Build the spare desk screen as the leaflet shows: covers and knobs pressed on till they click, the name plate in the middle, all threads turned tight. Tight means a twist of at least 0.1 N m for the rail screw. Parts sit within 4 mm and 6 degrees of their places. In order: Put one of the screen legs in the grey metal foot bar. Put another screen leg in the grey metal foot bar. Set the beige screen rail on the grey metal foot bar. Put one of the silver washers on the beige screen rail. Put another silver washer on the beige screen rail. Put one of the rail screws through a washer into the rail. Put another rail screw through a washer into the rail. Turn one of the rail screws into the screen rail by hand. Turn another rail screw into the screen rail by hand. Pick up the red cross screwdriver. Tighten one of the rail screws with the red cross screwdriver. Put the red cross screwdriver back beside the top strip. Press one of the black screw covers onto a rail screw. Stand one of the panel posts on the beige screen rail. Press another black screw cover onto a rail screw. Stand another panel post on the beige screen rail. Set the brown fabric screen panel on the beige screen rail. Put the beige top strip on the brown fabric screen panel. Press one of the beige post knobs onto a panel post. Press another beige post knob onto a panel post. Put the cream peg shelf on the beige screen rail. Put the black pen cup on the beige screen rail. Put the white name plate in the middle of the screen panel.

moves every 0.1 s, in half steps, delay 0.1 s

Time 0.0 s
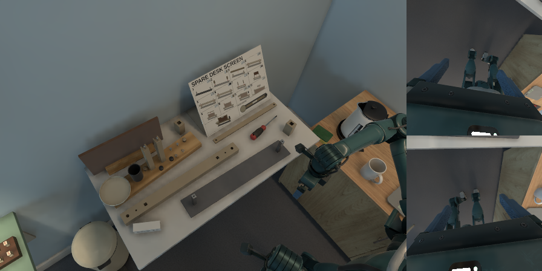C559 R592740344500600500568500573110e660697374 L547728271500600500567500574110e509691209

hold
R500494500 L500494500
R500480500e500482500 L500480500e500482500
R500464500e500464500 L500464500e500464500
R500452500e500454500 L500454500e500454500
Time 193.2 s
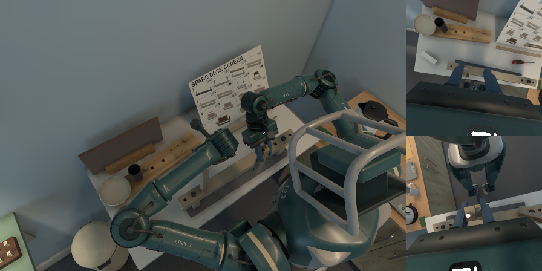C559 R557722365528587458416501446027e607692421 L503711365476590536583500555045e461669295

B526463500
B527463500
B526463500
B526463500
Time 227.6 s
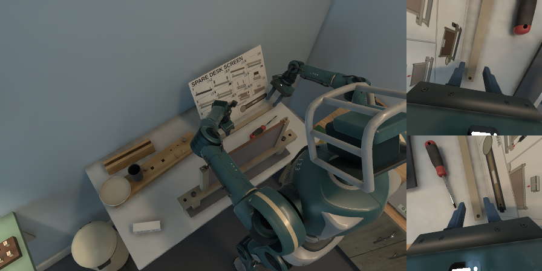C559 R589795475459587473444499583042e653720433 L527796431514599510557500418042e505702364

R500506500
L500500500
hold
L500502500
R497506497 L502508500
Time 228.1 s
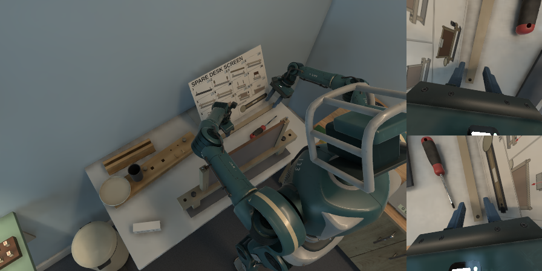C559 R589796475459587473444499583042e653721433 L527796431513599510557500418042e505702364

R493514494 L502518500
R488528491 L503532503
R482536488 L503540505
R484532488 L505536503
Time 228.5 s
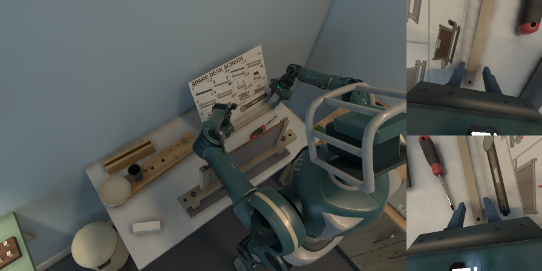C559 R587800474459587473444499583042e650724433 L528801432514599510557500418042e508708364

R491522494 L503522503
R497510497 L502510500
hold
L500500500
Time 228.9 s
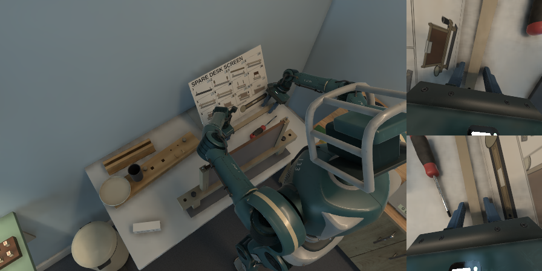C559 R585804472459587473444499583042e648725432 L528806432514599510557500418042e509711365

R500500500500500500460 L500500500500500500460
R500500502500498500460 L500500500500500500460
R500500502500498500461 L500500500500500500460
R498500502500500500500
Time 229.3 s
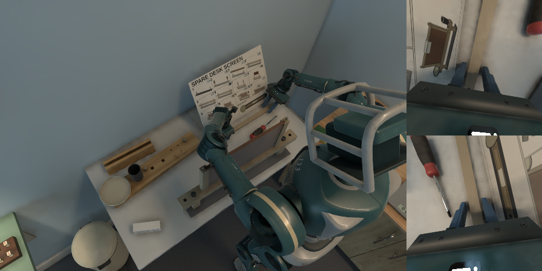C559 R585804472459587472443499582026e648725432 L528806432513599510557500418028e509711365

hold
R500500500
hold
hold
R500486500 L500486500
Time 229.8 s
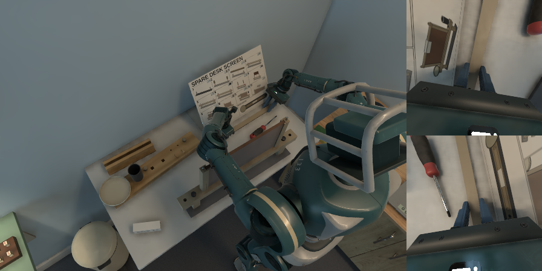C559 R585804472459587472443499582023e648725432 L528806432513599510557500418023e509711365

R498468498 L498468498
R492442488 L492444488
R488424473 L487424475
R482412461 L480412463
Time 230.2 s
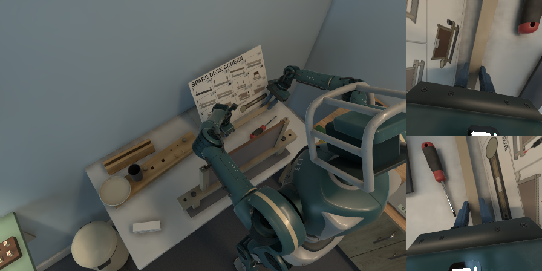C559 R584793470459587473443499583023e655719434 L527795429513599510557501418023e503700363

R480408454 L477408456
R476406452500502502500 L476406453498502500500
R478408450 L476408453e454430449
R478408452 L476408453
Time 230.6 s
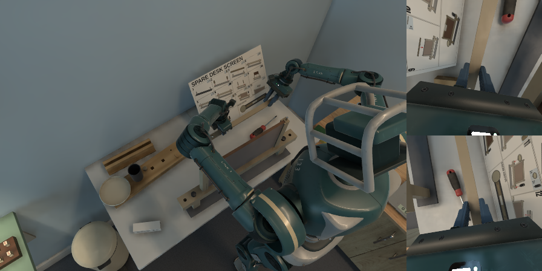C559 R579774459459587474445499583023e663710434 L522775420513599510556501417023e492682353

R476404452498500502500 L474406453
R476406452 L474408453
R477406450 L474408453498500500500
R477406450 L474408451
